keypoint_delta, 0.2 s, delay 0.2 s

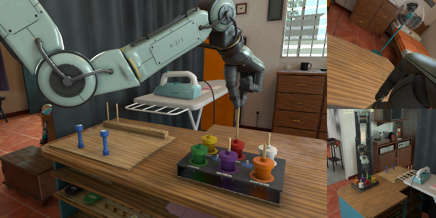R 219 134 638, 6 100 4, 81 -7 58, 0, tips 20 44 149, 22 66 150, 8 53 81, -14 50 72. Base. Camera 349, 0 23 97, 100 1 0

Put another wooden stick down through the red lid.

R500508500t500504499i500497499m500500499r500500500 B500500500
